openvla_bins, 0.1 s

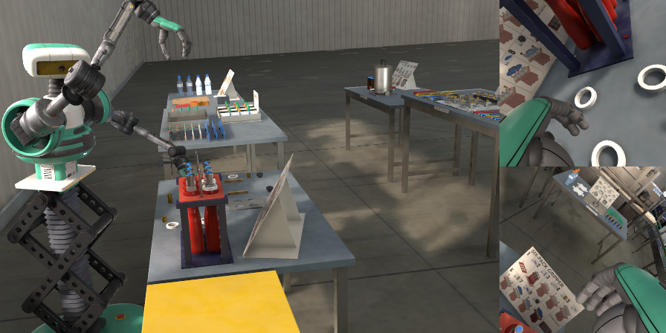R -252 -383 1737, 12 95 28, 98 -15 10, 38, tips 15 20 124, 21 74 125, 4 73 125, -13 74 122, -28 76 109. L -255 143 2189, 5 96 27, -62 -18 76, 61, tips 15 -9 125, 24 -85 126, 7 -85 125, -10 -40 66, -22 -39 59. Base. Camera 799, -5 -96 -28

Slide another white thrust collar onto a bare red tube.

128 128 128 128 128 128 102 128 128 128 128 128 128 128 128 128 128 128 128 128 128 128 128 137 130 128 128 128 180 128 128 128 128 128 128 128 128 128 128 128 128 128 128 128 128 128 128
